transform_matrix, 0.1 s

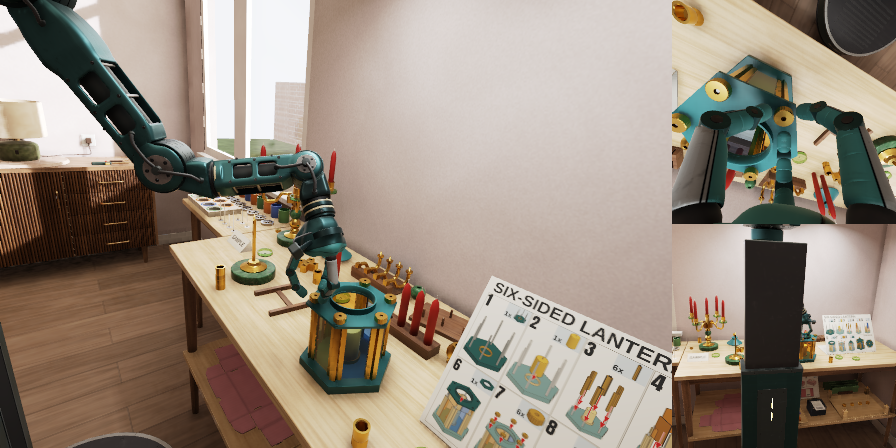R 470 -301 181, 0 1 -100, 3 100 1, 34, tips 0 -25 152, 21 12 152, -22 13 153. Base. Camera 110 -814 544, 58 75 -33, 81 -58 9
matrix: -0.999 0.031 -0.005 0.470 0.031 0.999 0.007 -0.301 0.005 0.007 -1.000 0.181; gripper: 0.034; thumb: 0.000 -0.025 0.152; index: 0.021 0.012 0.152; middle: -0.022 0.013 0.153
base: 0.000 0.000 0.000

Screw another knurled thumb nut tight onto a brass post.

matrix: -0.897 -0.442 0.001 0.470 -0.442 0.897 0.005 -0.301 -0.003 0.004 -1.000 0.177; gripper: 0.033; thumb: 0.000 -0.024 0.152
